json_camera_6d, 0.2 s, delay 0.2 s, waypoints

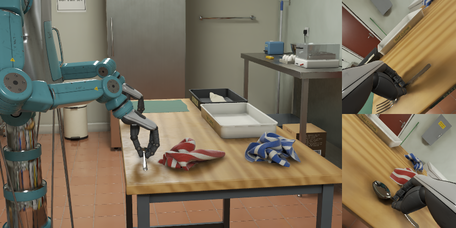R -79 115 1450, 0 98 21, 99 -3 11, 2, tips 15 38 124, 21 54 126, 4 55 125. L -151 9 1971, 0 98 21, -99 3 -12, 3, tips 16 -37 125, 22 -55 126, 4 -55 125. Base. Camera 437, -1 -98 -21
{"right": {"position": [-0.079, 0.115, 1.450], "rotation": [-0.113, -0.212, 0.971, 0.994, -0.025, 0.110], "gripper": 0.002, "thumb": [0.015, 0.038, 0.124], "index": [0.021, 0.054, 0.126], "middle": [0.004, 0.055, 0.125]}, "left": {"position": [-0.151, 0.009, 1.971], "rotation": [0.129, 0.209, -0.969, -0.992, 0.032, -0.125], "gripper": 0.003, "thumb": [0.016, -0.037, 0.125], "index": [0.022, -0.055, 0.126], "middle": [0.004, -0.055, 0.125]}, "base": [0.000, 0.000, 0.000]}

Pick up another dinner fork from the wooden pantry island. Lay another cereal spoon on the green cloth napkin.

{"right": {"position": [-0.080, 0.103, 1.447], "rotation": [-0.113, -0.213, 0.971, 0.994, -0.026, 0.110], "gripper": 0.000, "thumb": [0.016, 0.047, 0.121], "index": [0.020, 0.048, 0.123], "middle": [0.004, 0.051, 0.123]}, "left": {"position": [-0.150, -0.002, 1.968], "rotation": [0.128, 0.209, -0.969, -0.992, 0.031, -0.124], "gripper": 0.000, "thumb": [0.016, -0.048, 0.120], "index": [0.021, -0.048, 0.123], "middle": [0.004, -0.053, 0.124]}, "base": [0.000, 0.000, 0.000]}
